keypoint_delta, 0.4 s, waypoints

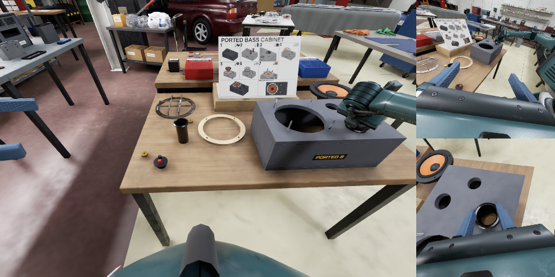R 521 353 467, 63 68 39, 53 0 -85, 46. L -287 160 205, 86 22 47, 47 5 -88, 110. Base. Head -2 43. Camera 533, 0 68 74, 100 0 0

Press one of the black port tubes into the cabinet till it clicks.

R501516500 L500500500 B500500500
